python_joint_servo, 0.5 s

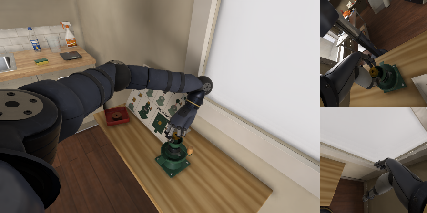R joints 112 11 -73 83 -107 102 -112, 546 18 549, 0 0 -100, 100 0 0, 96, tips 15 -12 123, 21 106 124, 4 106 125, -13 107 122, -28 104 102. L joints 68 61 -78 72 104 -110 -142, 439 435 175, 0 0 -100, 90 43 0, 42, tips 15 -18 124, 23 -75 125, 7 -76 125, -10 -41 60, -22 -40 54. Torso joints 869. Camera 195 12 661, 30 75 -59, 94 -34 5
right.servo_j([1.956, 0.200, -1.270, 1.453, -1.859, 1.779, -1.958])
right.gripper.move(0.096)
right.move_thumb(0.015, -0.012, 0.123)
right.move_index(0.021, 0.106, 0.124)
right.move_middle(0.004, 0.106, 0.125)
right.move_ring(-0.013, 0.107, 0.122)
right.move_little(-0.028, 0.104, 0.102)
left.servo_j([1.195, 1.060, -1.370, 1.253, 1.823, -1.918, -2.481])
left.gripper.move(0.042)
left.move_thumb(0.015, -0.018, 0.124)
left.move_index(0.023, -0.075, 0.125)
left.move_middle(0.007, -0.076, 0.125)
left.move_ring(-0.010, -0.041, 0.060)
left.move_little(-0.022, -0.040, 0.054)
torso.move(0.869)

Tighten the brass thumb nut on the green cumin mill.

right.servo_j([1.957, 0.201, -1.269, 1.456, -1.859, 1.780, -1.956])
left.servo_j([1.222, 1.102, -1.326, 1.303, 1.890, -1.938, -2.339])
left.move_index(0.023, -0.075, 0.126)
left.move_ring(-0.010, -0.040, 0.066)
left.move_little(-0.021, -0.039, 0.060)
